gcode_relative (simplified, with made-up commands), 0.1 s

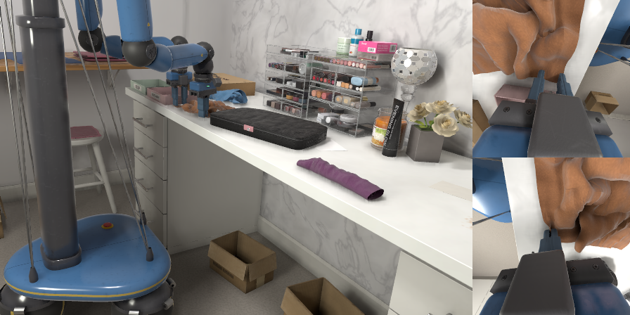R 406 -50 763, 4 1 -100, 95 31 4, 2. L 396 139 769, 3 0 -100, -100 0 -3, 28. Base. Camera -310 -1421 1126, 51 80 -32, 85 -52 6

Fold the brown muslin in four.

T1 G91 G1 X0.0 Y0.0 Z0.0 A0.0 B0.0 C0.0 S3.5
T2 G91 G1 X0.0 Y1.1 Z0.9 A0.0 B0.5 C0.0 S28.0
